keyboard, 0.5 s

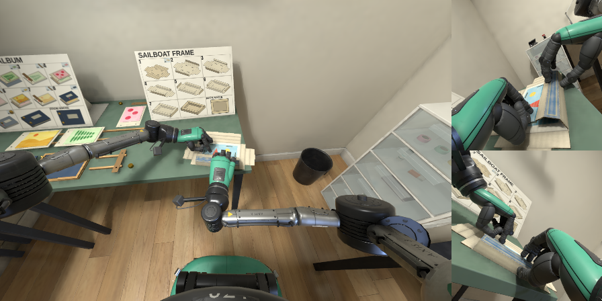R -21 460 322, 8 70 71, 9 -71 70, 17, tips 15 30 125, 21 63 126, 4 61 126, -13 62 121, -28 58 109. L -70 480 397, 54 84 -4, -82 52 -22, 0, tips 21 -44 80, 17 -49 125, 6 -44 74, -10 -40 66, -23 -39 59. Base. Head 1 41. Camera 490, 0 77 64, 100 0 0

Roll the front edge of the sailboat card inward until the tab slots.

R> w2 k3 x3
